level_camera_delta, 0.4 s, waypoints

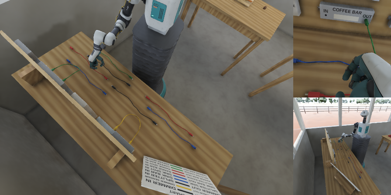R -259 924 608, 30 89 -33, -84 9 -53, 12, tips 17 28 106, 17 67 107, 6 43 74, -10 40 66, -22 39 59. Base. Camera 1009, 10 92 38, 99 -11 0

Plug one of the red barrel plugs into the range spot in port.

R531530484494467508501t500500500i500500500m500500500r500500499l500500500 B500500500
